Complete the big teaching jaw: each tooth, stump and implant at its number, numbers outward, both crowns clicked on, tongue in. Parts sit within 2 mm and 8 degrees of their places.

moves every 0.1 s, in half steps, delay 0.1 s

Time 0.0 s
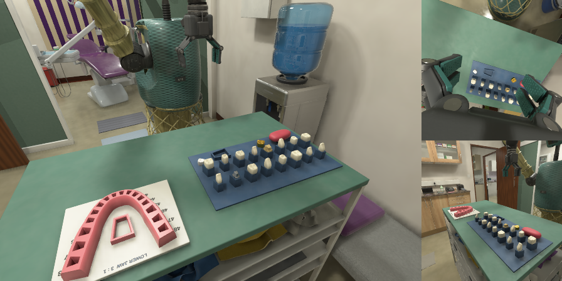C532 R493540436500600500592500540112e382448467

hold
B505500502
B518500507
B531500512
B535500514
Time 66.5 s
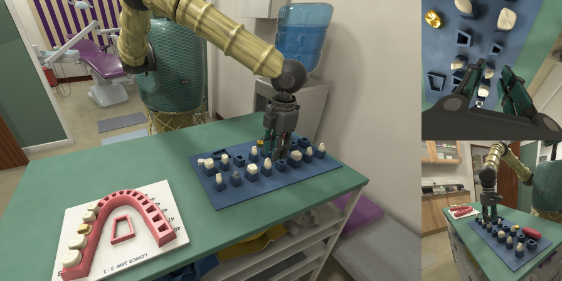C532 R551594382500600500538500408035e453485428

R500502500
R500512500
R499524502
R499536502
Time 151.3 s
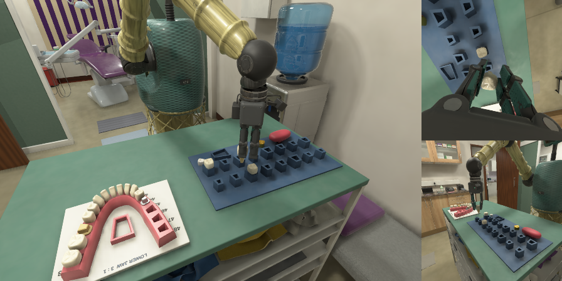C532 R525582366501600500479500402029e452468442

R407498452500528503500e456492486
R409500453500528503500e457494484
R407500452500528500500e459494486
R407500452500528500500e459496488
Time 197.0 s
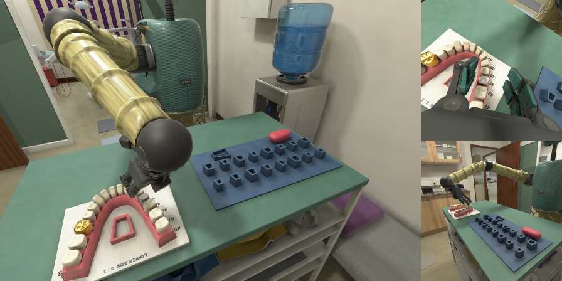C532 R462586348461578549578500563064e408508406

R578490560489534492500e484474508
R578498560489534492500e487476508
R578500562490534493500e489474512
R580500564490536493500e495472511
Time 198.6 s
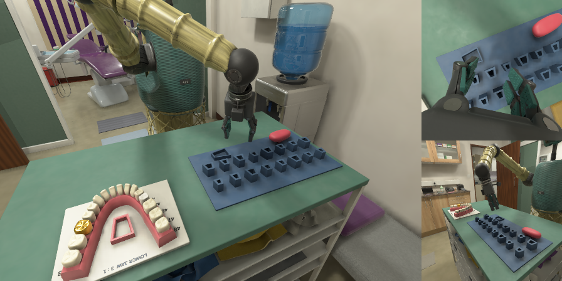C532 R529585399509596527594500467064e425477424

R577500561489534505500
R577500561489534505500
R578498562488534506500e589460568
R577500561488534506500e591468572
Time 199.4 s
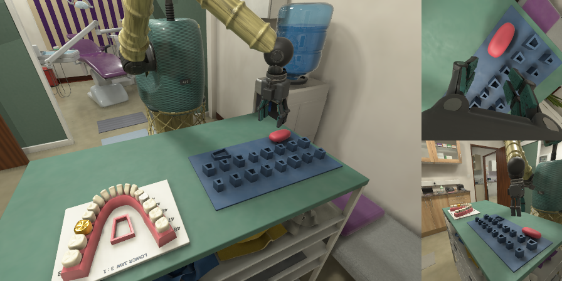C532 R562586425507600506566500425064e465465454

R557546548491532509500e592518567
R541552536494526508500e575526546
R522550518497514505500e541530507
R507538505e511526481
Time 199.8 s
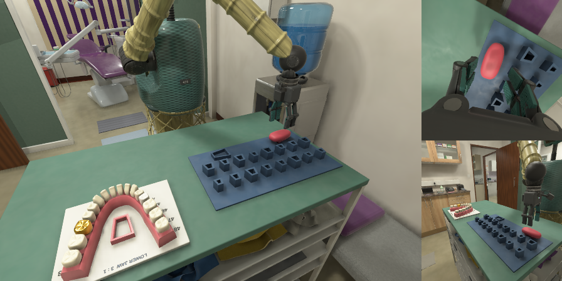C532 R573596434500600501549501413064e481470463

R498520499e498514482
Re497502493
hold
hold
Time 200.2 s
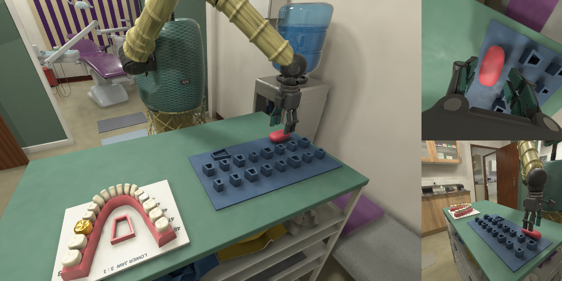C532 R573600434500600500548500413064e480472461

R500512500500502500500
R500526500
R500536503
R500538503e513520492
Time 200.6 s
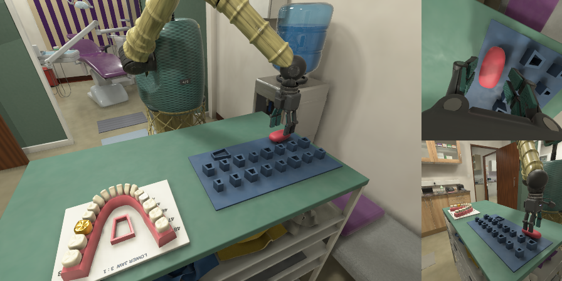C532 R573603434500600500548500412064e482473461

R500530500e507516493
R500518500e505510496
R499508502e503504500
Re502500501
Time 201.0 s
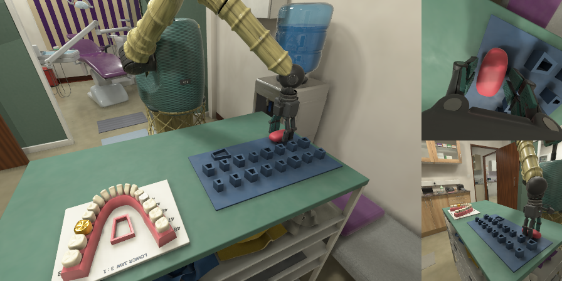C532 R573609434500600500548500412064e484476459

R500500500
R500500500500502500479
hold
hold
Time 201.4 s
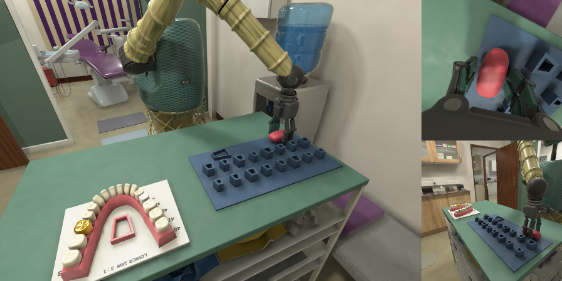C532 R573609434500600500547500412062e484476459

hold
R500496500
R500482500500500500492
R500462500
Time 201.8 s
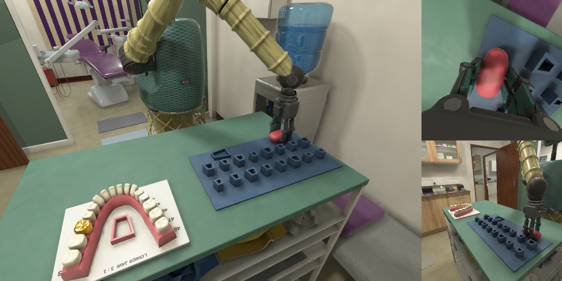C532 R573608434500600500547500412050e484476460

R498446499500496500500e476474503
R492436494500492500500e468472497
R470436474500486500500e450468484
R446440455500480500500e433466470
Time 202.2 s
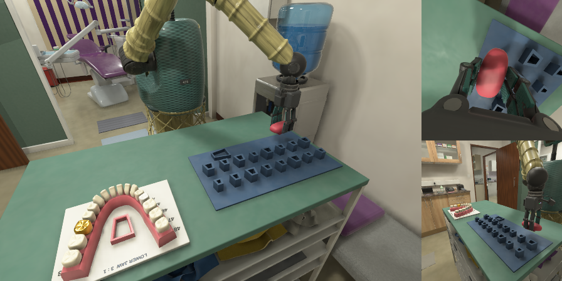C532 R571596432500600500552500415050e476469459

R429452441500474500500e424472459
R421466435502474501500e421482452
R420480434500474503500e422490450
R419488431499472502500e423494453
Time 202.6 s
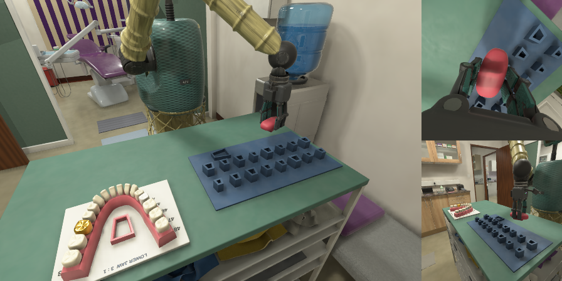C532 R557588421501600500566500425050e464465452

R416494431500472500500e423498453
R416496431500474500500e423502453
R416498431499474502500e423506456
R417500430499474502500e424510459
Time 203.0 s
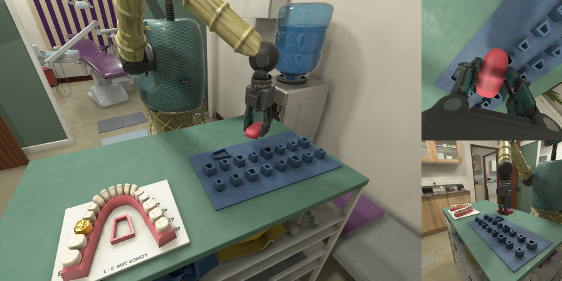C532 R536587404501600500581500442050e442465440

R416500431499474502500e423512460
R416500431500474500500
R416498431500472500500
R416498431499472502500e424518466
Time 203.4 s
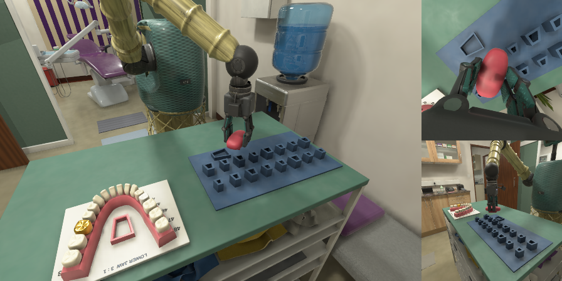C532 R518588389501600500591499460050e425468432

R416498431499474502500e424522469
R416500431499474502500e426522473
R416500431499474502500e428524474
R418498432500474500500e428526477
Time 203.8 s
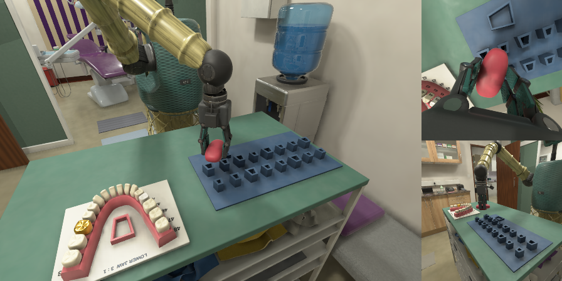C532 R500588374500600500598500479050e408473425

R418498432500474500500e432528479
R416500431499474502500e432528482
R416498431499474502500e435530484
R416498431499472502500e439530486
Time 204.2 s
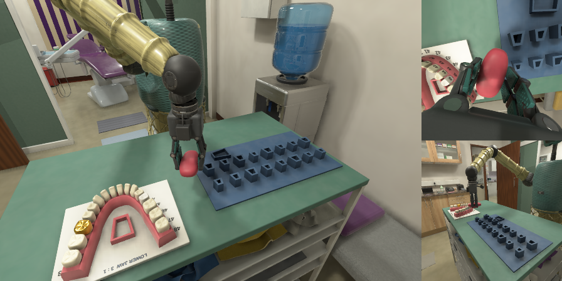C532 R482588360500600500600500499050e393479421

R418498432500472500500e442532486
R418498432500474500500e445532488
R418500432499474502500e449534489
R418500432499474502500e454534489
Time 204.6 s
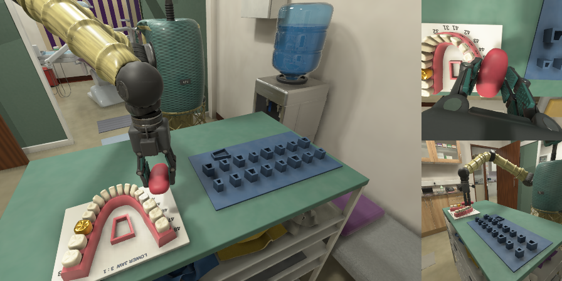C532 R466588347501600501599499517050e383485419

R418500432499474502500e458532490
R421504435499474502500e463534491
R440518450499478502500
R461534468500486500500
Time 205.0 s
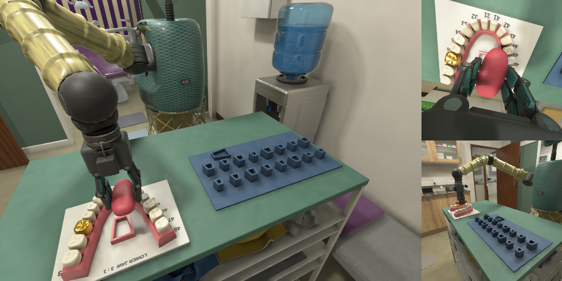C532 R449589332500600500593500536050e373492417

R483544486500492500500
R497548498
R500544503
R500534503
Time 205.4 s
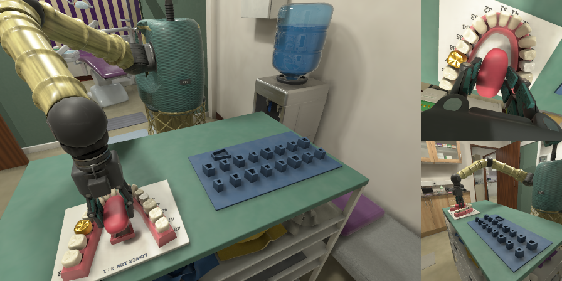C532 R445600329500600501591500540050e372499414

R502516501
hold
hold
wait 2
R502502501
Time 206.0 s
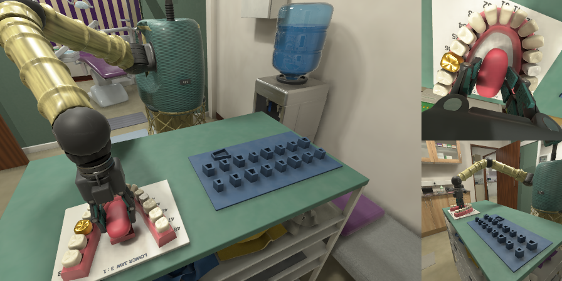C532 R445602329500600501591500540050e373499413

R504506501e500508497
R504510501e498510496
R500512500
R500514500
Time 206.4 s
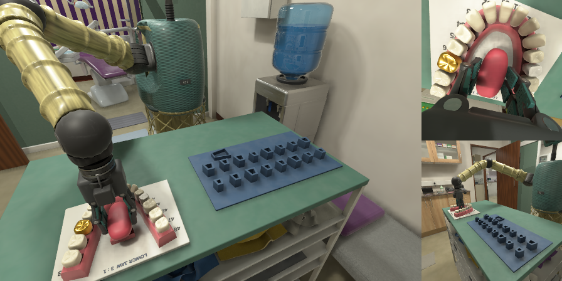C532 R446604329500600501592500540050e373501412

R500514503
R502516504
R502516501500500500500
R500508503
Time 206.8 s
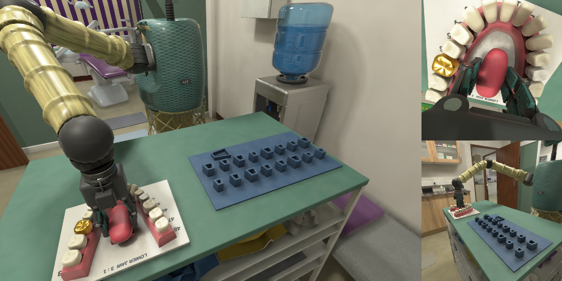C532 R445608329500600500592500540050e373502412

hold
hold
hold
R502502501500500500510
R500500500500500500509
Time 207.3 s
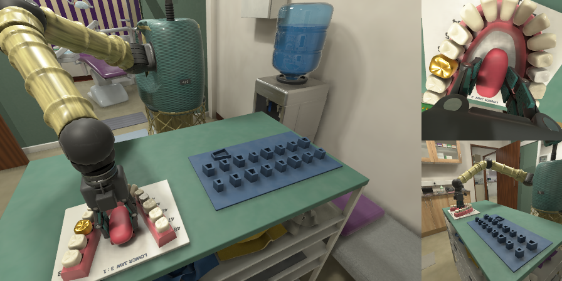C532 R445608329500600500592500540050e373502412

R500498500
R499490502
R500476503
R502462501
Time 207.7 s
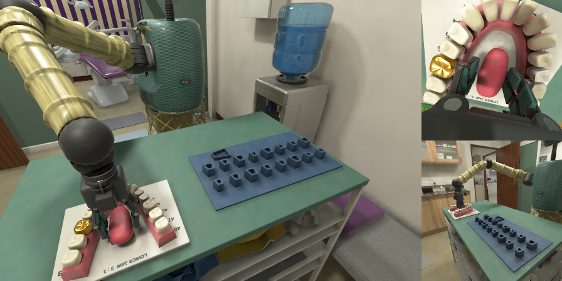C532 R445607329500600500592500540059e373502412

R502448501e495480511
R500438503499500502515e491478513
R499430509e487472518
R495424518e481464523
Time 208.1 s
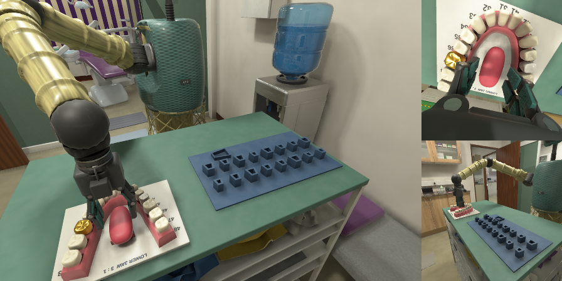C532 R445595330500600500592500540064e371496416

R486426544e461458534
R475432570e442456545
R467450589e427460551
R463468598e422468552
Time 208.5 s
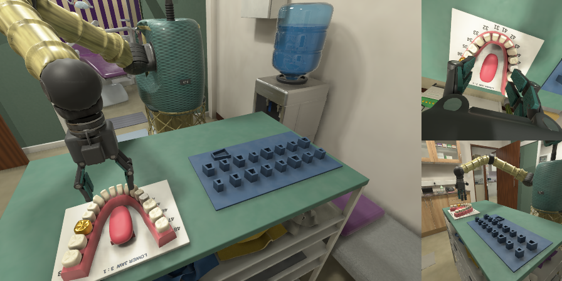C532 R441580341500600499592501540074e359487425

R462484603e422478552
R462494603e423488551
R463498601e428494547
R466500593e435498544
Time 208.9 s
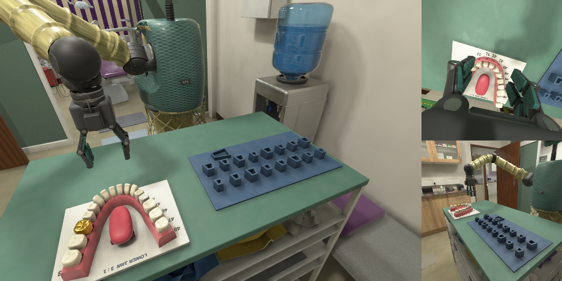C532 R434577360500600499592501540074e346484433

R474502572
R483502549
R493500524
hold
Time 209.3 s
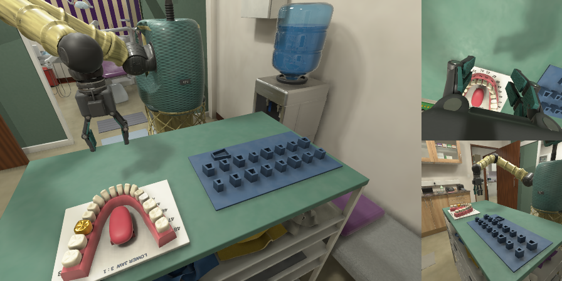C532 R428577376500600499592500540074e335483442

hold
hold
hold
hold
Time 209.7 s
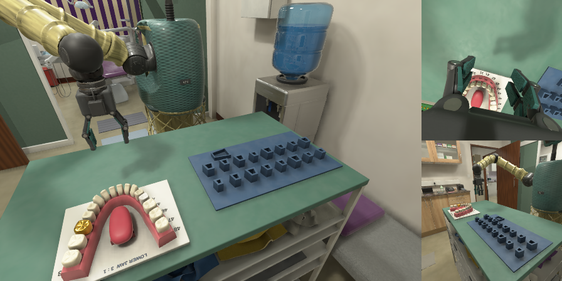C532 R428578376500600500592500540074e335483442

hold
hold
hold
hold
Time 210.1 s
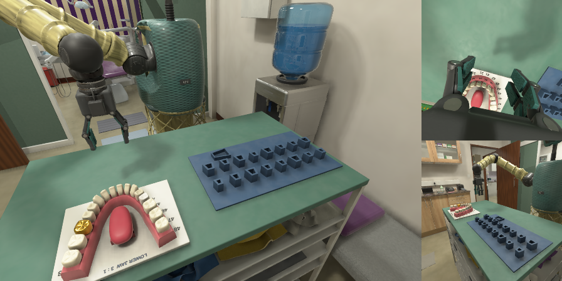C532 R428578376500600500592500540074e335483442

hold
hold
hold
hold
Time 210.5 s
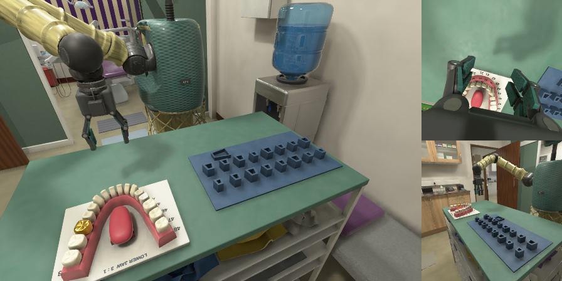C532 R428578376500600500592500540074e335483442

done
